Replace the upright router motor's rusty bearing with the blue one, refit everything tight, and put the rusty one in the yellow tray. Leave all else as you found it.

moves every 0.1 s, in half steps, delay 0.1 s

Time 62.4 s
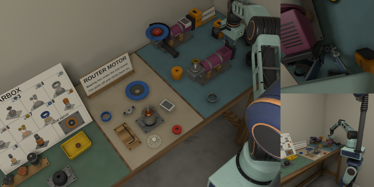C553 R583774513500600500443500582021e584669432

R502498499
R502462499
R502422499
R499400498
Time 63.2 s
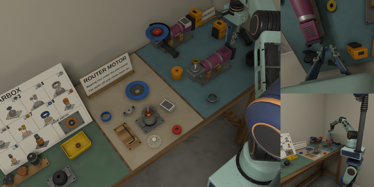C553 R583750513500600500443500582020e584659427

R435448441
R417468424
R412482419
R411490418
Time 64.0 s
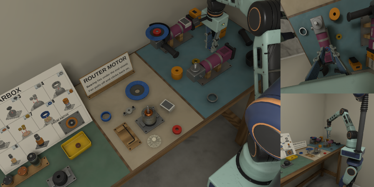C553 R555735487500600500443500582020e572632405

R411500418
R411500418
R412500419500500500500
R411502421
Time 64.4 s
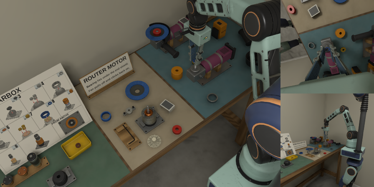C553 R535735469500600500443500582020e566626395

R411504418
R411504418
R412504419
R411506421
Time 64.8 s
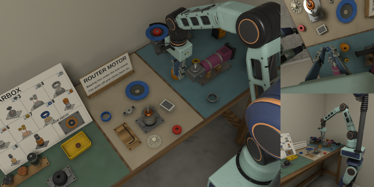C553 R514736449501600501443500582020e560623387

R411510418
R410512419
R414514423
R428520434
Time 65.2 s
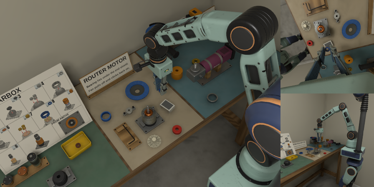C553 R494737431501600500443500582020e553623383

R444522449
R470514474
R490504492
hold
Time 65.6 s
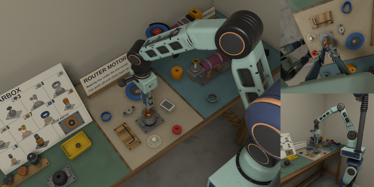C553 R482741420501600500443500582020e546624383

hold
R500502500
R500506500
R500512500
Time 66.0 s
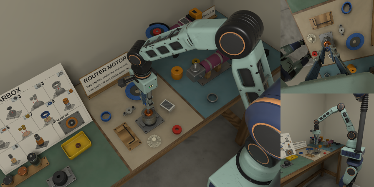C553 R482741419500600500443500582020e547624383

R500520500
R500534500
R500544500
R500538500
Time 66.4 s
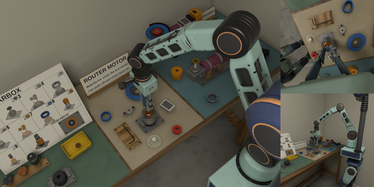C553 R482746419500600500443500582020e545626384

R500524500
R500512500
hold
hold
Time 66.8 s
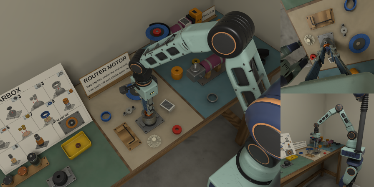C553 R482752419500600500443500582020e543628386

R500504500500498500513
hold
R500504500500500500500
hold
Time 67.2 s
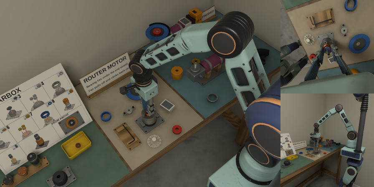C553 R482752420500600500442500582034e543628386

R500476500
R500436500
R483420510500500500505
R455440529
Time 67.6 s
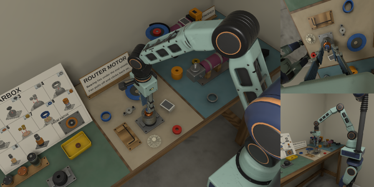C553 R481743420500600500443500582033e545626384

R429488545500500500509
R420542550
R429582545500500500504e424570552
R441604538e427574546
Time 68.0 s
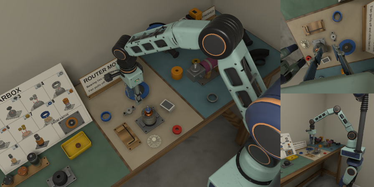C553 R467744429500600500443500582045e538632390

R458604527
R475594517
R491566508
R497532502
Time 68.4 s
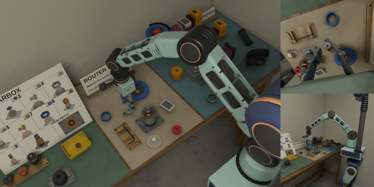C553 R459765434501600500443501582047e525646398

hold
hold
hold
R500516500
